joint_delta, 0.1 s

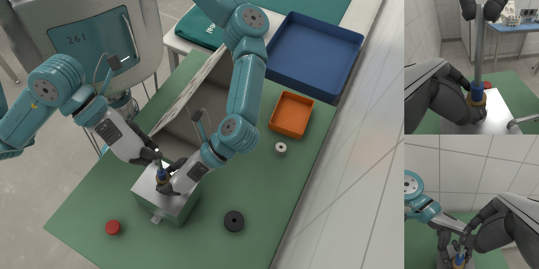R joints 56 13 -41 113 33 -96 69, 494 1 294, 2 47 -88, 100 -3 0, 0, tips 17 36 124, 18 56 126, 6 45 63. L joints 71 22 -77 64 118 -57 -15, 497 4 156, -51 -40 -76, -62 79 0, 15, tips 16 -26 124, 15 -68 125, 6 -43 72. Torso joints 400. Base. Camera 798 -51 840, -46 24 -85, 48 88 -1

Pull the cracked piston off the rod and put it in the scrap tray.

R501500500500501499500500t504514495i501485494m500500500 L500500500500500500500485t500490498i501511498m500500497
